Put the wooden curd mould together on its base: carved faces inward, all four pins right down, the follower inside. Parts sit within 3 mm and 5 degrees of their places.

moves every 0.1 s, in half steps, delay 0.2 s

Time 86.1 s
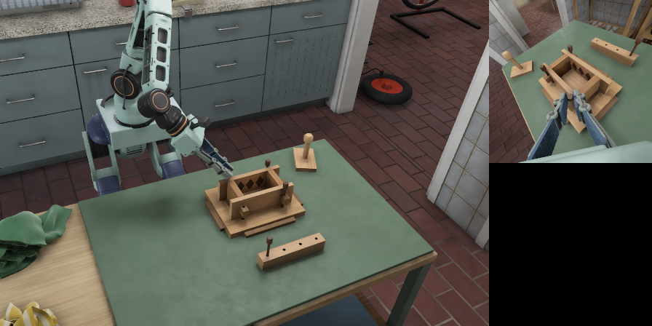C540 R502726509570571494493499400023e449625585

R500494500
R499490501
R493482501
R487474501
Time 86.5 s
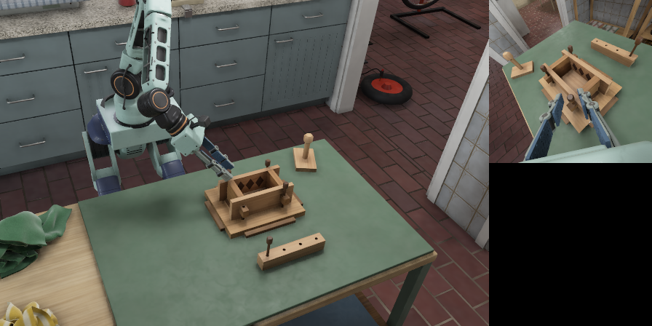C540 R502725509570571494493499400036e448625585

R486472500
R489476500
R494486500
hold
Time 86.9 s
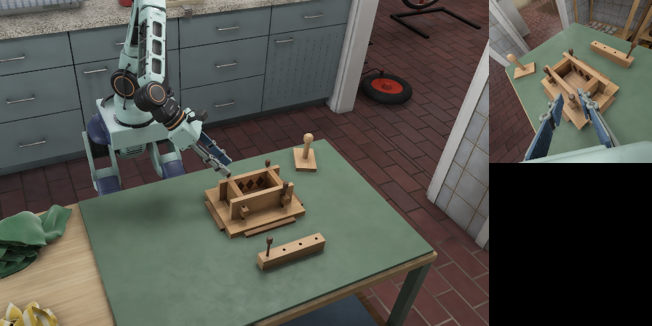C540 R500720509570571494493499400036e443623587

hold
R507488485500502500500e517504498
R517476462500504500500
R530476439500506500500
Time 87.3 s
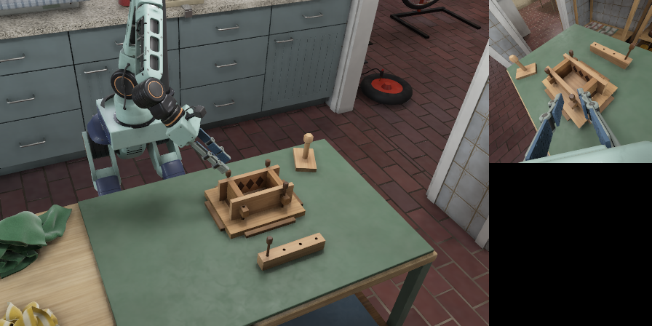C540 R499718509570571494492499400036e443623588

R539482416500510497500
R545490405500512497500
R545496402499514496500
R545498402499516496500e557546449
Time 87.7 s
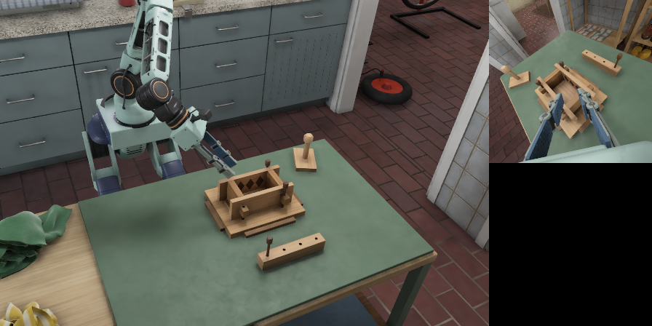C540 R506713494570571491487500401036e456629579

R545500402499516496500e552548448
R548504402496516496500e545550446
R547506401496516496500
R545510408497514497500
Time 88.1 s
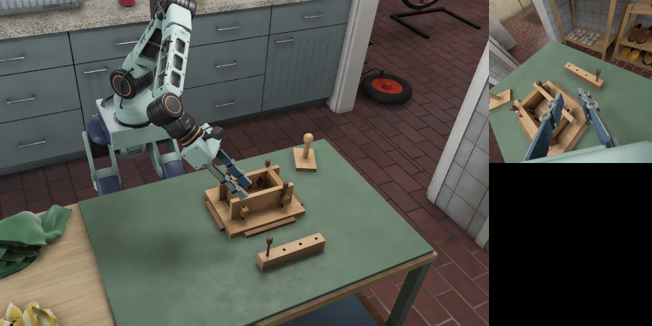C540 R515713473570570484477500403036e467640567

R542514416497512497500
R536518439
R524520461497504497500
R512516481
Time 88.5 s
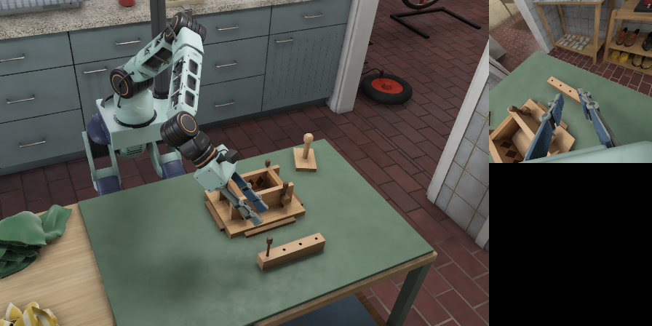C540 R523715456569569478470500405036e471649557

R504508493
hold
hold
hold
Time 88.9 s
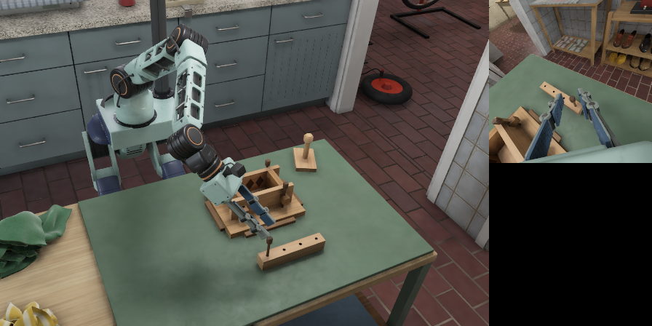C540 R527719450569568476468499405036e472653553

hold
hold
R506518500e510510499
R510536499500502500500e516518496
R513540496
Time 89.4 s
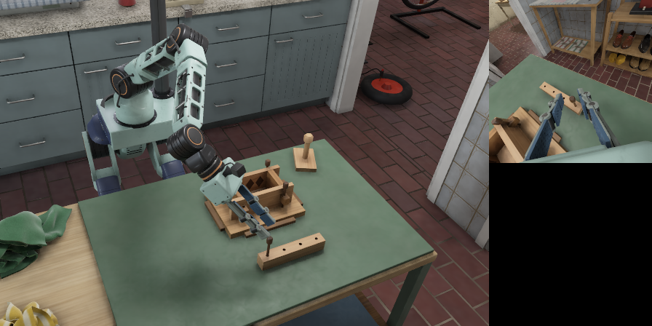C540 R527720450569568476468499405036e473654553

R510530496
R507520499
R506514500500500500472
hold
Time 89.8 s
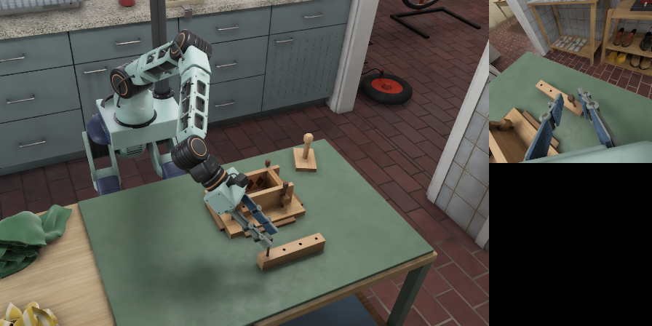C540 R530727450569568475467499406036e475657552

R499504499
hold
hold
hold
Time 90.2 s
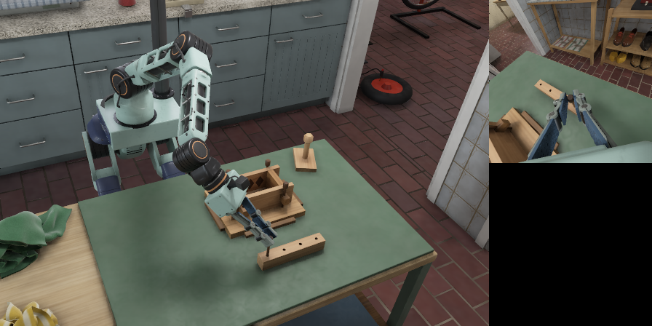C540 R530728450569568475467499406015e475657552

hold
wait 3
R500486500
R500468500
R500456500
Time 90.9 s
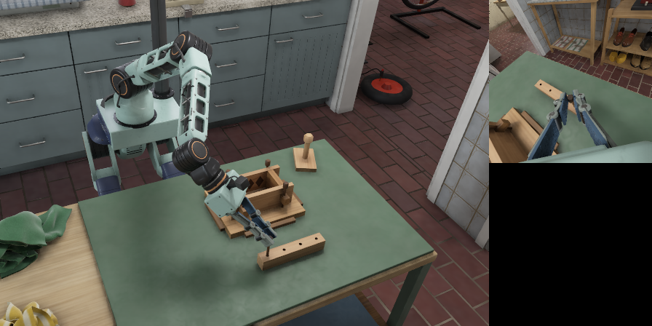C540 R530728450569568475467499406015e475657551

R500454500
R498450504
R495444513e494478520
R482446542e490458545
